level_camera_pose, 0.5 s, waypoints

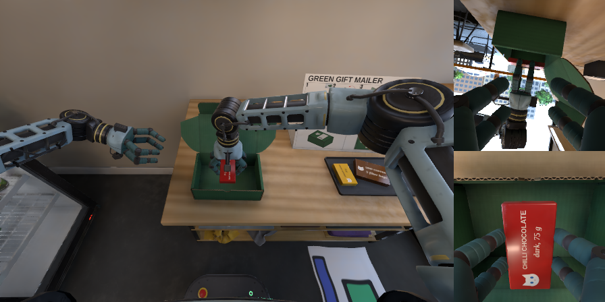R 4 486 332, 0 100 0, -100 0 2, 46, tips 19 -31 131, 19 32 131, -19 32 131, -19 -31 131. L -219 416 353, 91 40 -6, -1 16 99, 44, tips 19 30 131, 19 -30 131, -19 -30 131, -19 30 131. Base. Head 0 50. Camera 1380, 0 77 64, 100 0 0
R501621333500600500400500502046t500500500i500500500m500500500r500500500 L445604338591540494499516599044t500500500i500500500m500500500r500500500 B500500500 E500500

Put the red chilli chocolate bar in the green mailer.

R501641333500600500400500502032t500514497i500476493m500476493r500524493 L445604338591540494500516599044m500501500r500499500
